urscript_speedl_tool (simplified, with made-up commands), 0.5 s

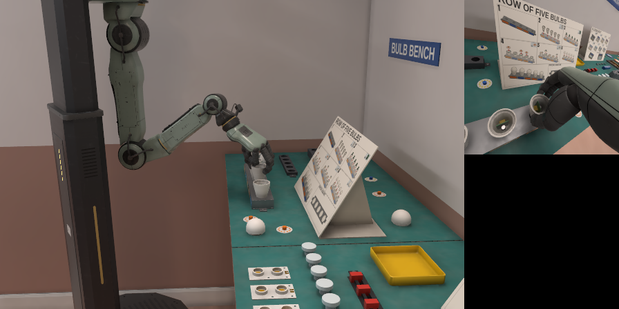R 85 484 1530, 18 96 20, 75 0 -66, 46, tips 20 22 148, 31 88 150, 8 88 150, -13 52 68. Base. Camera 593, 0 28 96, 100 2 0

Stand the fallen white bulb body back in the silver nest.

speedl(in_tool([-0.014, 0.001, 0.046, 0.00, 0.00, 0.00]), a=5)
rq_move(185)
set_thumb([0.000, 0.000, 0.000])
set_index([0.000, 0.000, 0.000])
set_middle([0.000, 0.000, 0.000])
set_ring([0.000, 0.000, 0.000])
set_base([0.000, 0.000, 0.000])
